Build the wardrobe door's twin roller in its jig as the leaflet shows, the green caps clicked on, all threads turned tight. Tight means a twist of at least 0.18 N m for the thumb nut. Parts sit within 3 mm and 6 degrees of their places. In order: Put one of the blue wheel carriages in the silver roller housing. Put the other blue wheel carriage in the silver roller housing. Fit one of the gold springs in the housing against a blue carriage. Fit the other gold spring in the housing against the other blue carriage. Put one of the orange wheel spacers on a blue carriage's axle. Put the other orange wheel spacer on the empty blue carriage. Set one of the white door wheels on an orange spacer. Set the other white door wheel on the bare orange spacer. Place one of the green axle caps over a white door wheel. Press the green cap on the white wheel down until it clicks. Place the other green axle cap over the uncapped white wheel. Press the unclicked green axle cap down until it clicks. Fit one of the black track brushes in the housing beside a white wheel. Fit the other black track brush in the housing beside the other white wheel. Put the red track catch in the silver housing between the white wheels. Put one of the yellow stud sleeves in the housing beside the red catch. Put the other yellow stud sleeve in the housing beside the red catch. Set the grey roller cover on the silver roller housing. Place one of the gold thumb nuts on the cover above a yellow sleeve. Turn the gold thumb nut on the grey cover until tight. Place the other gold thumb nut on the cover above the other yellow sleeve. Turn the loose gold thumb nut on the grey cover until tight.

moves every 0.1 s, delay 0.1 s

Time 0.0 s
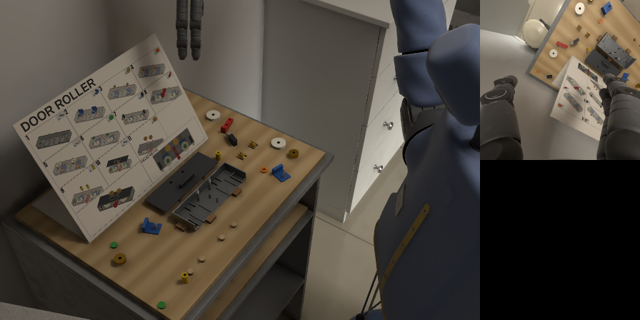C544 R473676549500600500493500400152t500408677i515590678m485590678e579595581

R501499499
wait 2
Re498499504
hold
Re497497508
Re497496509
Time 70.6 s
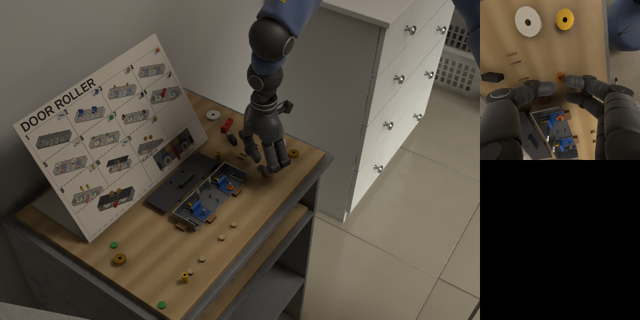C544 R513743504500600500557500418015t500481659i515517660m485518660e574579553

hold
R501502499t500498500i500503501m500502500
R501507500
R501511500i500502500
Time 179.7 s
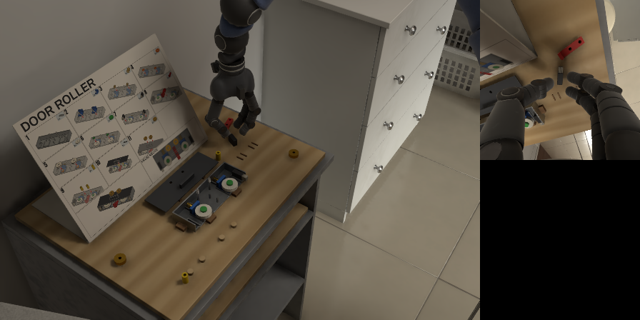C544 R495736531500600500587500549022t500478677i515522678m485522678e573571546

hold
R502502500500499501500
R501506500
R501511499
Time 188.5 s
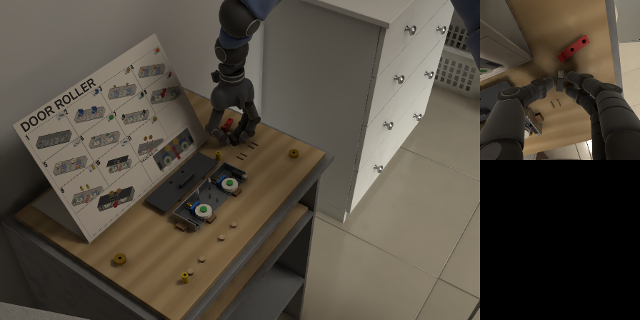C544 R495743531500600501587500550022t500478677i515522678m485522678e570575548

R501495500
R501492500
R501486499
R502483499
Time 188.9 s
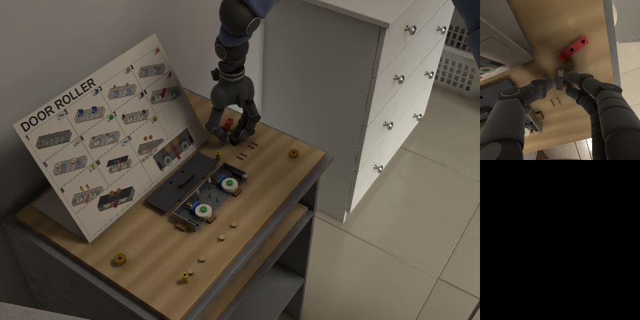C544 R495740531500600501587500550022t500478677i515522678m485522678e571573547

R502485500
R502490500
R501495500
hold
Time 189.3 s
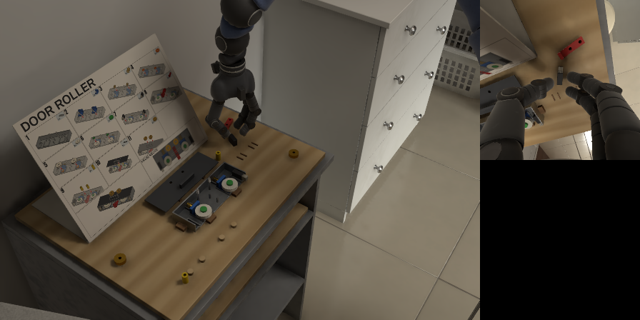C544 R495736531500600501587500550022t500478677i515522678m485522678e573571546

hold
hold
R501501500
R501506500
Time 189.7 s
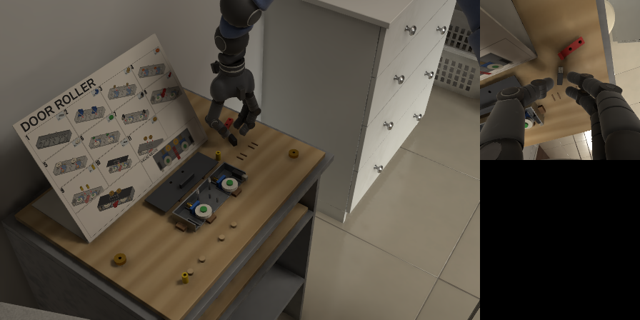C544 R495736531500600501587500550022t500478677i515522678m485522678e573571546

R502511500
R501514500
R501511499
R501506499
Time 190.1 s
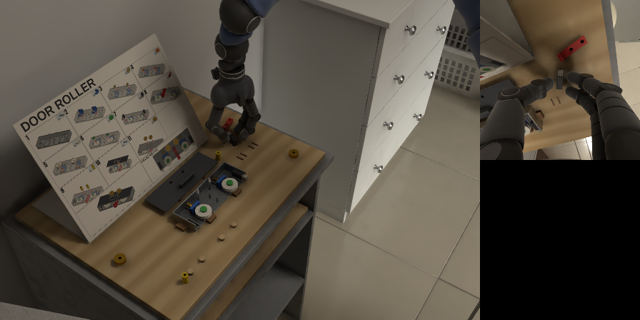C544 R495742531500600500587499550022t500478677i515522678m485522678e570575547

R501501500
hold
hold
R501495499
R501491499
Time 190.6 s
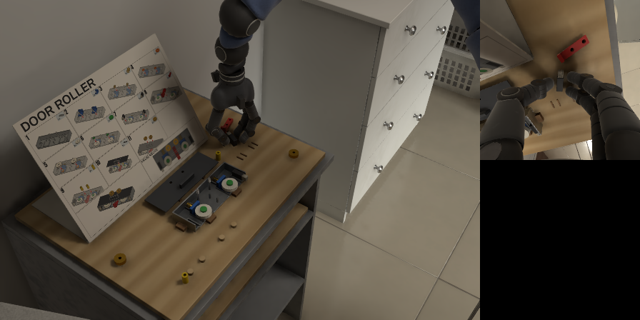C544 R495743531500600501587500550022t500478677i515522678m485522678e570575547

R502486500
R502483500499500500500
R501485500
R501490499
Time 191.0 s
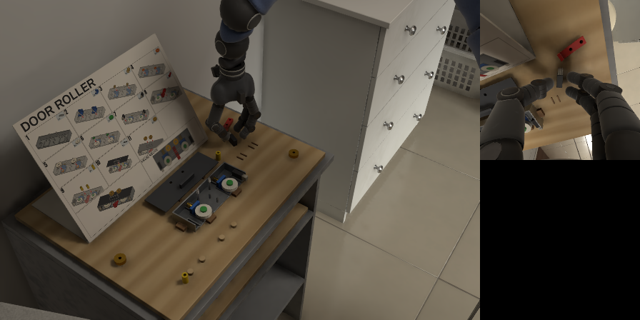C544 R495737531500600500587500550022t500478677i515522678m485522678e573571547

hold
R501498500
hold
hold
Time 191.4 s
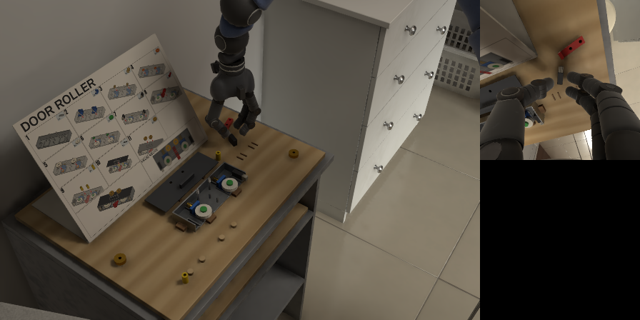C544 R495736531500600500587500550022t500478677i515522678m485522678e573571546

R502502500
R501506500
R501511500
R501514500
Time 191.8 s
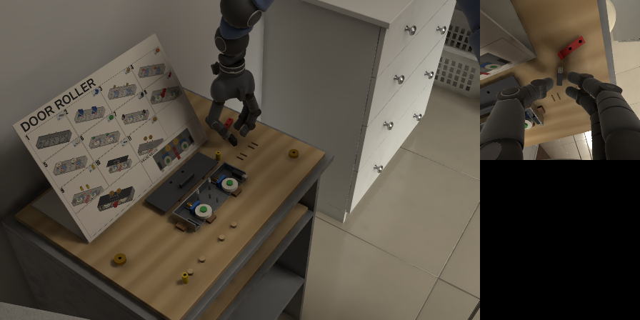C544 R495738531500600500587500550022t500478677i515522678m485522678e572573547

R501511499
R501506500
hold
hold
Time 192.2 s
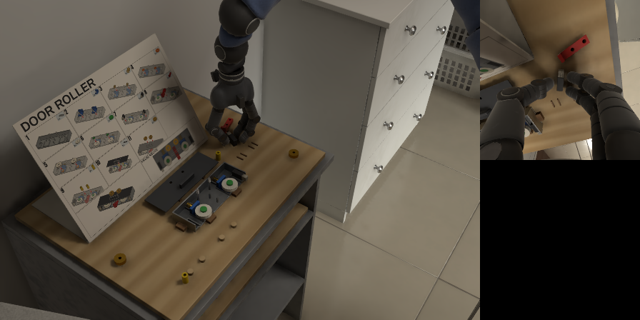C544 R495743531501600500587500550022t500478677i515522678m485522678e570575548

hold
R501495499
R501492499
R501486500
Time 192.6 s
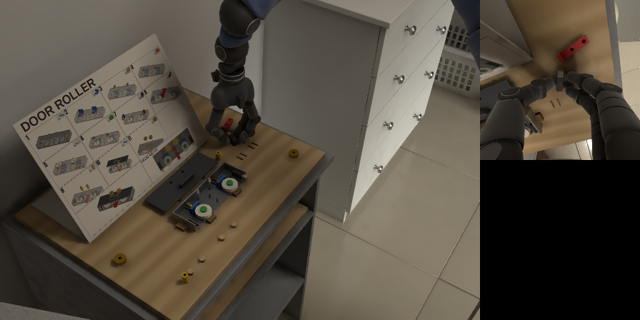C544 R495742531500600500587500550022t500478677i515522678m485522678e570574547

R501482500
R501485499
R502491499
R501495500
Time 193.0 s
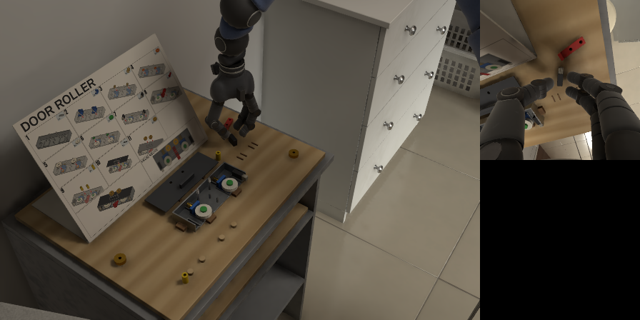C544 R495737531500600500587500550022t500478677i515522678m485522678e573571546

hold
R501498500501501501500
hold
R502498499500500500500
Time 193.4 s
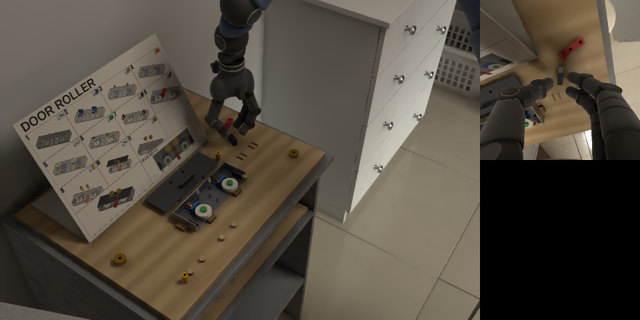C544 R495736531500600500587500549022t500478677i515522678m485522678e573571546

hold
hold
R501503500
R501507500
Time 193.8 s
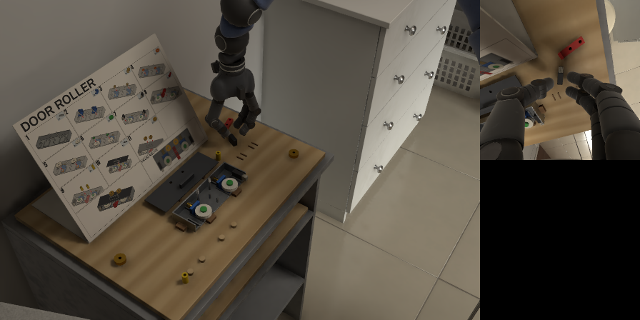C544 R495736531500600500587500549022t500478677i515522678m485522678e573571546

R501511500
R501513500
R502511500
R501506500
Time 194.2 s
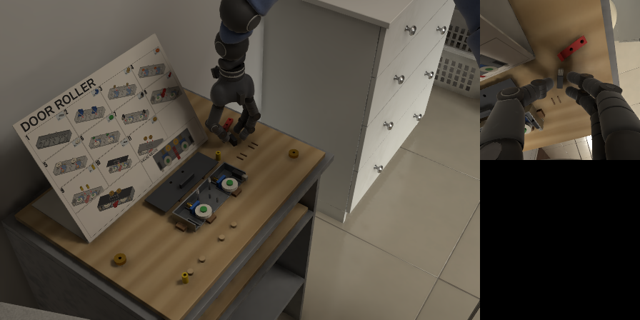C544 R495742531500600500587500549022t500478677i515522678m485522678e570575548

R501501499
hold
hold
hold
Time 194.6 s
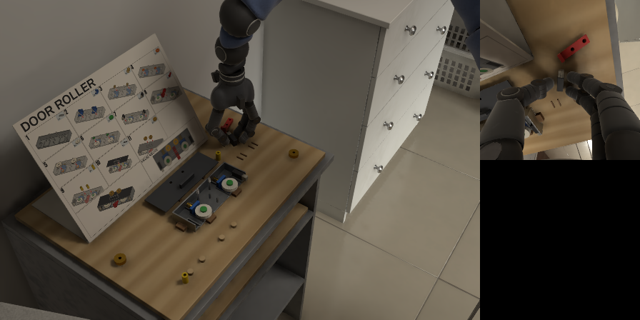C544 R495743531500600500587500549022t500478677i515522678m485522678e570575548

R501496500
R501492500
R502486500
R502482500
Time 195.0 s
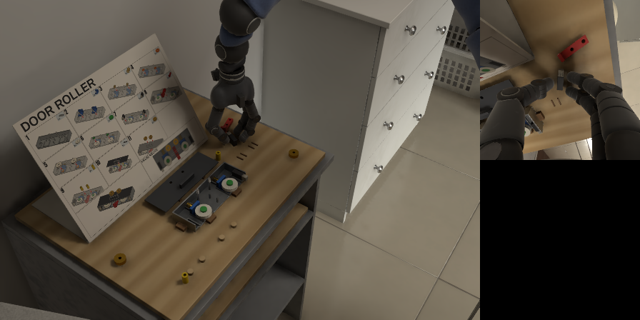C544 R495740531500600500587500549022t500478677i515522678m485522678e571573547

R501485500
R501490499
R501495500
hold
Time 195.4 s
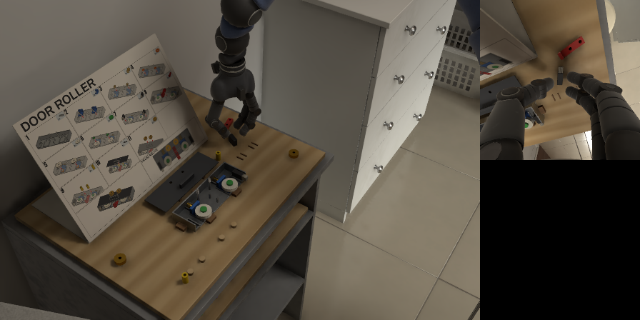C544 R495736531500600500587500549022t500478677i515522678m485522678e573571546

hold
hold
R501502500
R501506500
R501511500
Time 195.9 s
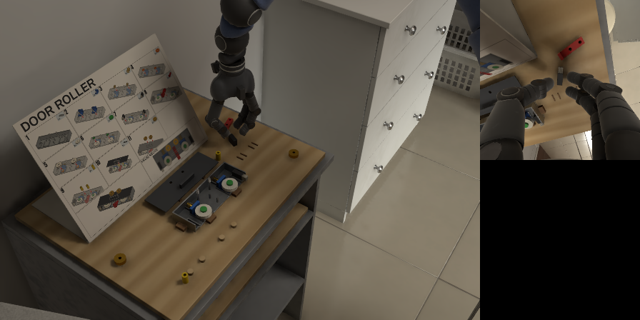C544 R495737531500600500587500549022t500478677i515522678m485522678e572572547

R501514499
R501512499
R501506500
hold
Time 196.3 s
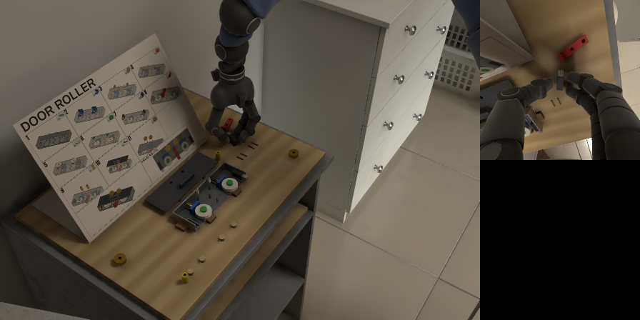C544 R495743531500600500587500549022t500478677i515522678m485522678e570575548

hold
hold
hold
R501496500e501505504
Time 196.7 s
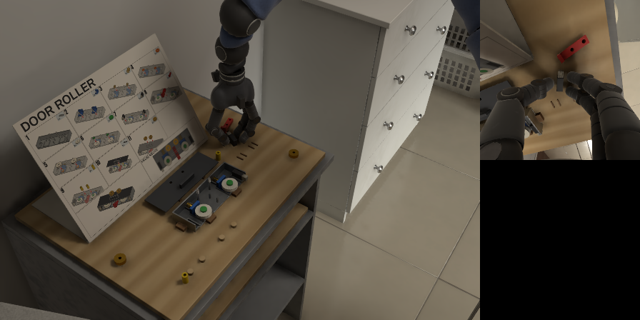C544 R495743531500600500587500549022t500478677i515522678m485522678e570575548

R502492500e503502503
R502486499
R501482499
R501485499
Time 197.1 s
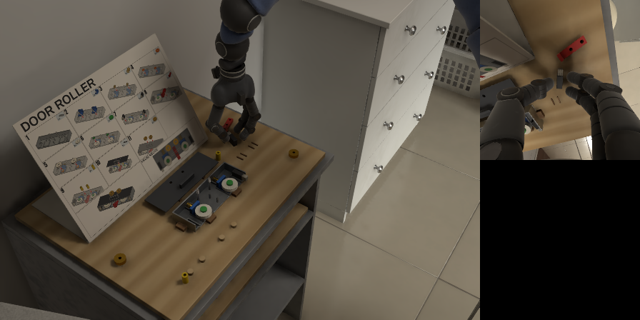C544 R495738531500600500587500549022t500478677i515522678m485522678e573573547

R501491500
hold
hold
R502498500
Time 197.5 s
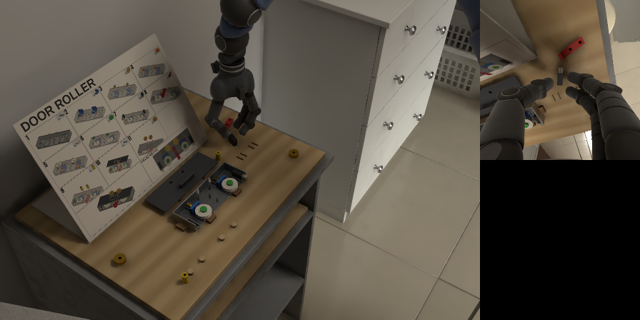C544 R495736531500600500587500549022t500478677i515522678m485522678e573572547

hold
hold
hold
R501502499
R501507499
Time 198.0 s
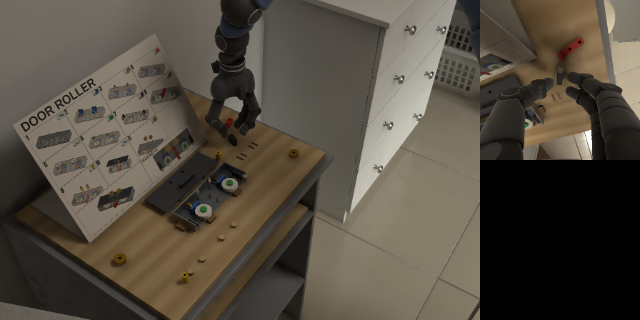C544 R495736531500600500587500549022t500478677i515522678m485522678e573572547

R501512500
R501514500
R501511499
R501505499
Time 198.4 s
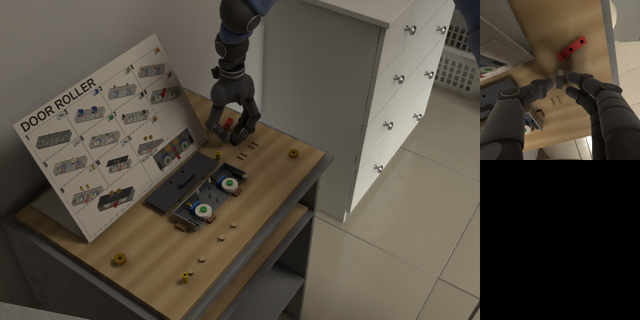C544 R495742531500600500587500549022t500478677i515522678m485522678e570575548

R501501500
hold
hold
hold
R502495499
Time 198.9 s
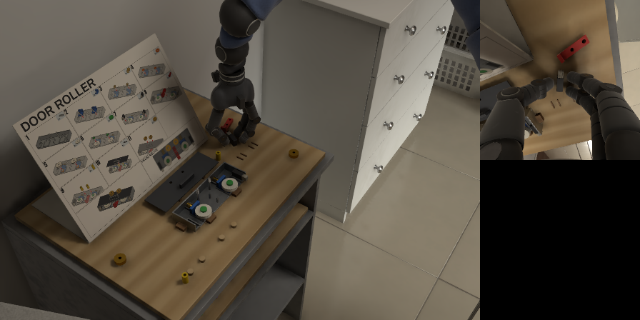C544 R495743531500600500587500549022t500478677i515522678m485522678e570576548

R502491499
R501486500
R501483500
R501485500500499500500
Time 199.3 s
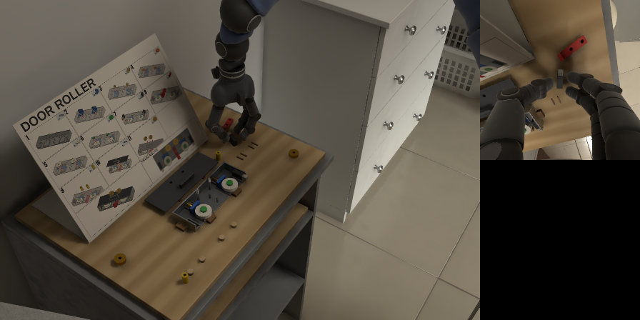C544 R495738531500600500587500549022t500478677i515522678m485522678e573573547

R502490499
hold
R501498500
hold
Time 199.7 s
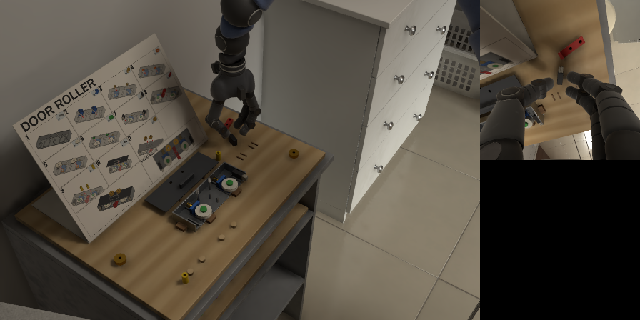C544 R495736531500600500587500550022t500478677i515522678m485522678e573571547

hold
R502501500
R501506500
R501511500
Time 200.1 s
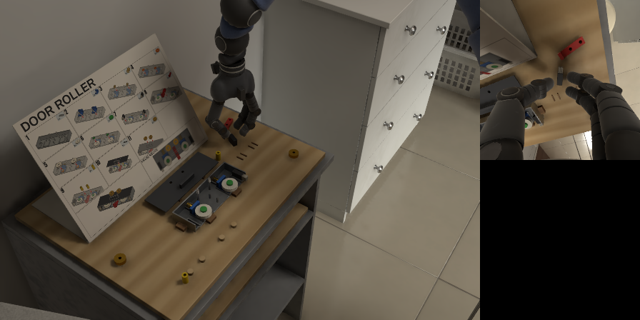C544 R495738531500600500587500550022t500478677i515522678m485522678e573572547

R501514500
R501511500
R501505500
R501501499
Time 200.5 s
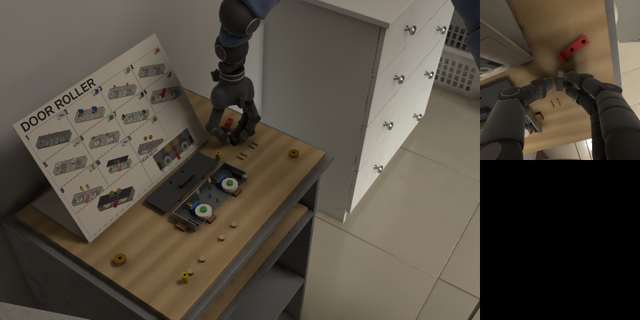C544 R495743531500600500587500550022t500478677i515522678m485522678e570575548

hold
hold
hold
R501495500
R501491500
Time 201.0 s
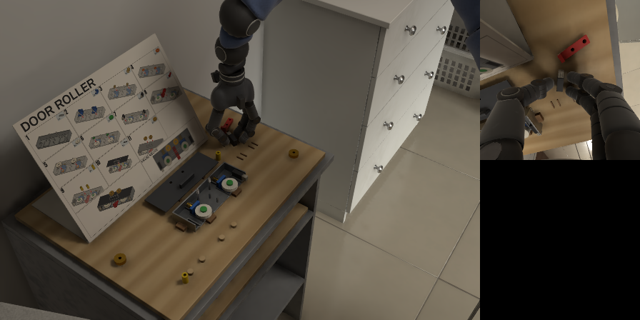C544 R495743531500600500587500550022t500478677i515522678m485522678e570575548

R502485500
R502482500
R501485500
R501491499
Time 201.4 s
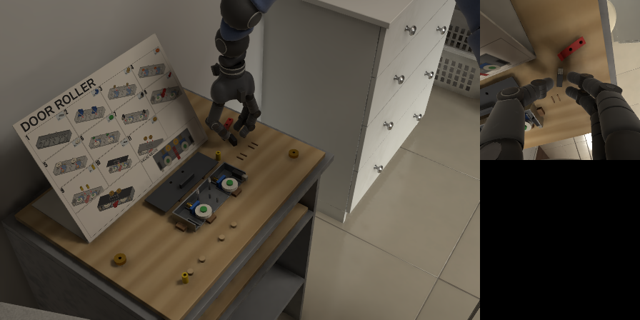C544 R495737531500600500587500550022t500478677i515522678m485522678e573572547

hold
R501497500
hold
R502498500
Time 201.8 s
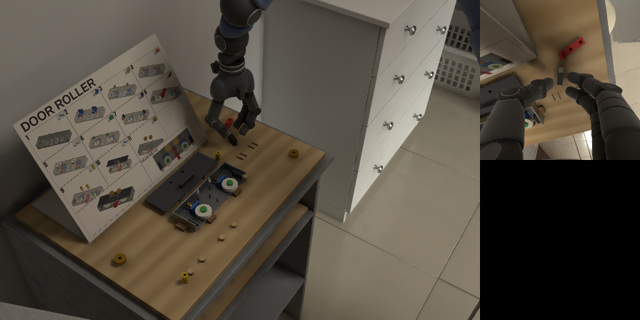C544 R495736531500600500587500550022t500478677i515522678m485522678e573571547

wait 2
R501502500
R501506500
R501511500
R501514499500501500500
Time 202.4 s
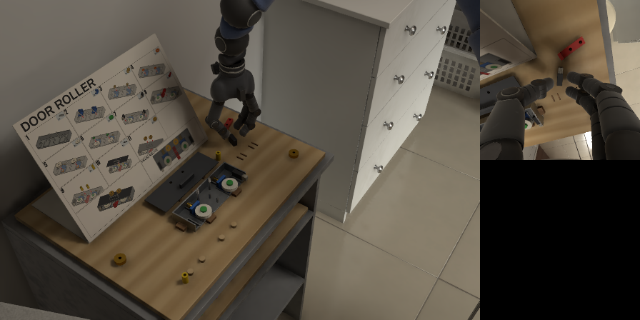C544 R495738531500600500587500550022t500478677i515522678m485522678e572573547

R501512499
R501506500
R501501500500500501500
hold
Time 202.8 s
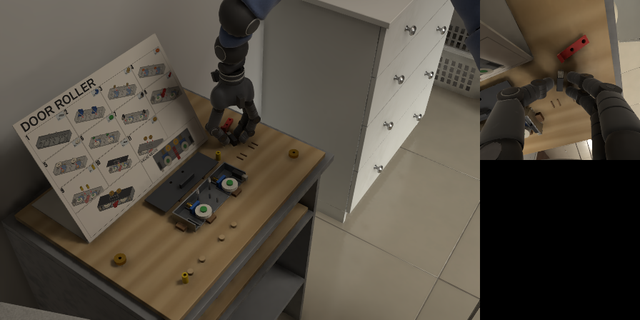C544 R495743531500600500587500549022t500478677i515522678m485522678e570575548

hold
hold
R502495500
R502491500
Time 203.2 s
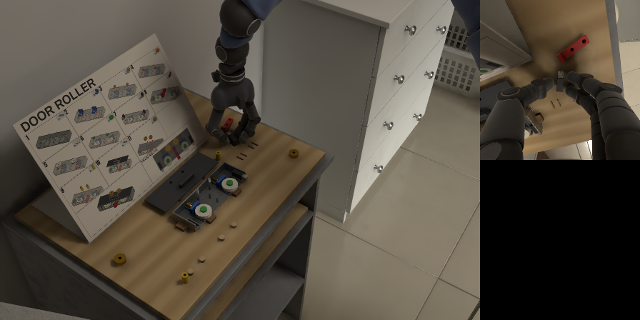C544 R495743531500600500587500549022t500478677i515522678m485522678e571575548

R501486500
R501483499
R501485499
R502490499
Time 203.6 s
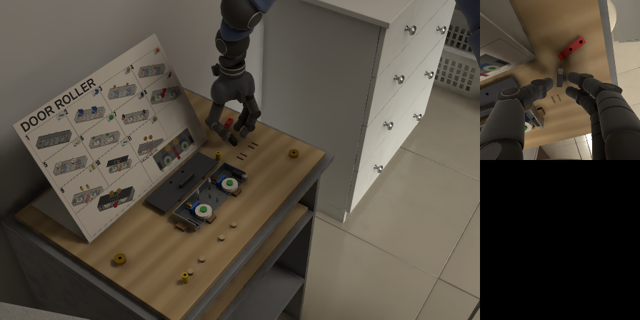C544 R495737531500600500587500549022t500478677i515522678m485522678e573572547

R502495500
hold
hold
hold
R501502500
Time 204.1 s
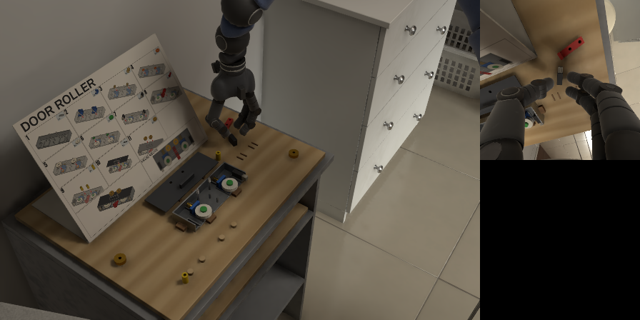C544 R495736531500600500587500549022t500478677i515522678m485522678e574571547

R501506500
R501511499
R500514499499500500500
R500511500
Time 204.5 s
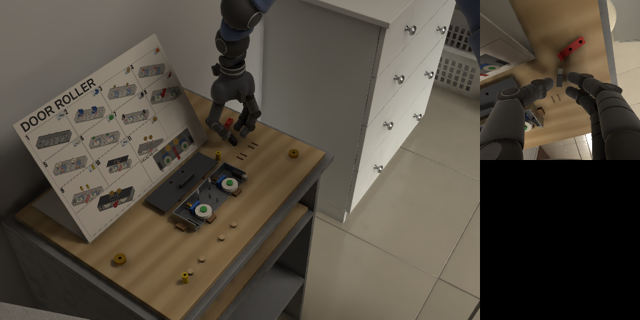C544 R495739531500600500587500549022t500478677i515522678m485522678e572573547

R501506500
hold
hold
hold
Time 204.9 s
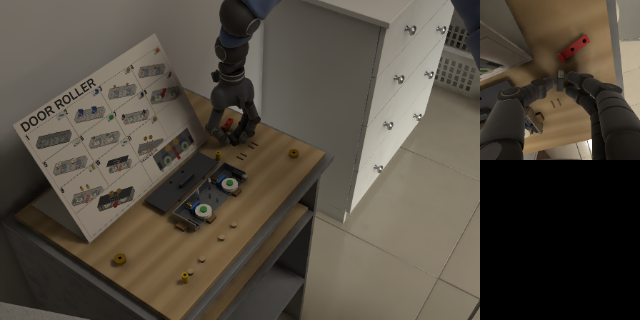C544 R495743531500600499587500549022t500478677i515522678m485522678e571576548

R501499500
hold
hold
Rt500505500i500495500m500495500
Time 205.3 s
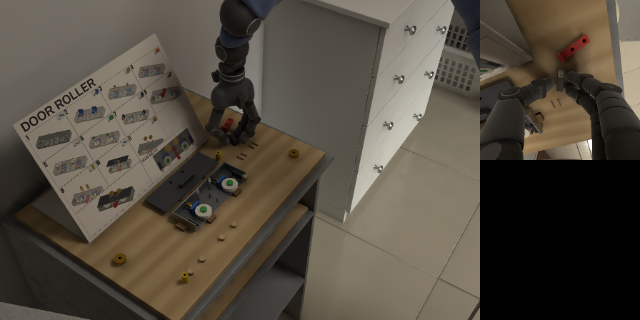C544 R495743531500600499587500549022t500478677i515522678m485522678e570576548

hold
R501498500t500505500i500495500m500495500
Rt500505500i500495500m500495500
Rt500501500i500499500m500499500
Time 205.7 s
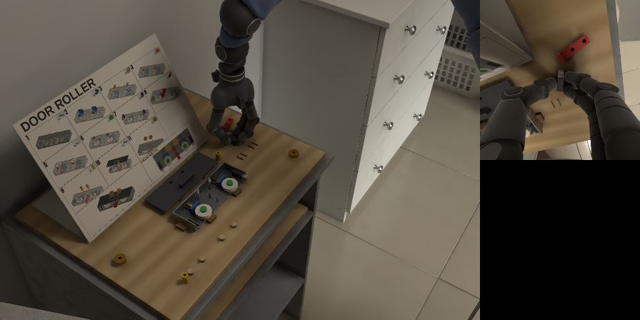C544 R495743531500600499587500549010t500484677i515516678m485516678e570576548

Rt500504499i500497499m500497499
Rt500505497i500496498m500496498
hold
R501497500t500506498i500495499m500495499
R501496500
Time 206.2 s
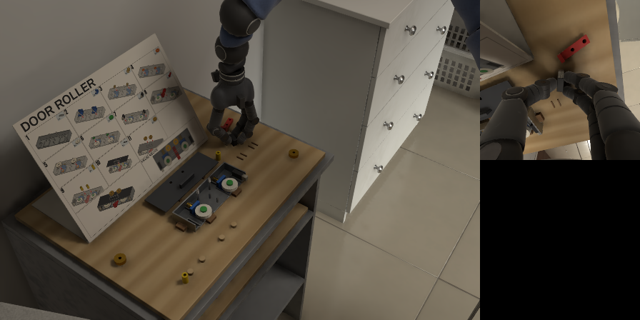C544 R495743531500600499587500549008t500484676i515515678m485515678e570576548

R502491500t500505499
R502485500i500495498
R501483500
R501485499
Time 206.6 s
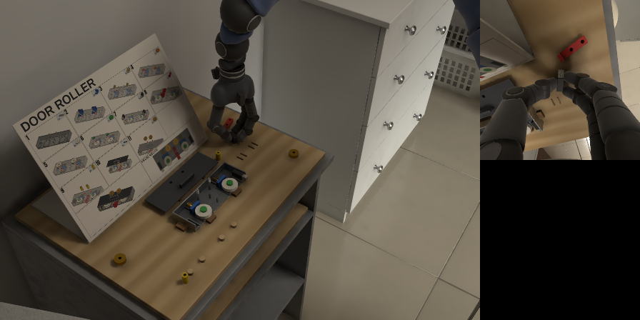C544 R495739531500600499587501549008t500484676i515515678m485515678e573572547

R501490499
hold
R501498500
hold
